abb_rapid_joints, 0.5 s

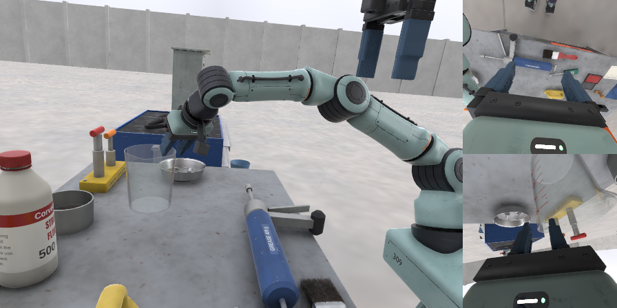R joints -11 52 6 43 -67 72 82, 639 -229 145, 42 -53 -73, 82 56 6, 36. L joints -46 15 -2 65 -19 110 39, 295 40 362, 0 0 -100, 0 100 0, 94. Torso joints 326. Camera 550 493 342, -8 -96 -27, -99 6 8
T_ROB_R: MoveAbsJ [-11.3,52.1,5.9,43.0,-67.1,71.6,81.9], vmax, fine, tool0;
T_ROB_R: g_MoveTo 35.7;
T_ROB_L: MoveAbsJ [-46.4,14.8,-1.9,64.5,-18.8,110.0,38.6], vmax, fine, tool0;
T_ROB_L: g_MoveTo 94.0;
Set_torso [325.6];

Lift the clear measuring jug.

T_ROB_R: MoveAbsJ [-10.3,53.2,5.8,41.9,-67.0,70.6,81.3], vmax, fine, tool0;
